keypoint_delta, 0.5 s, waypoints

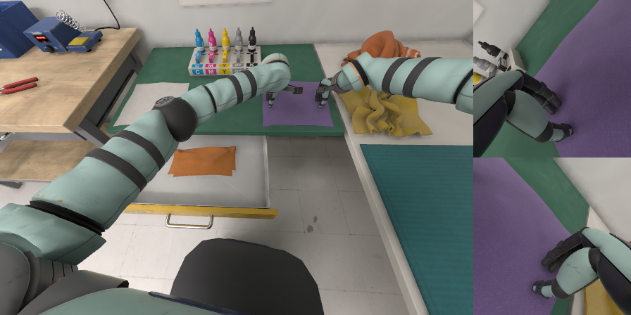R 298 431 492, 0 100 2, 5 -2 100, 22, tips 12 14 104, 18 48 105, 3 49 106. L 113 431 503, 0 100 3, -10 3 -99, 26, tips 13 -13 104, 18 -53 106, 3 -49 105. Base. Head 10 46. Camera 1244, -4 87 50, 100 4 0

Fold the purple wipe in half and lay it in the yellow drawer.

R500504500501500508500500492t501502500i500490499m500498499 L500504500501500517498501483t501484498i499510496m500507499 B500500500 E501500
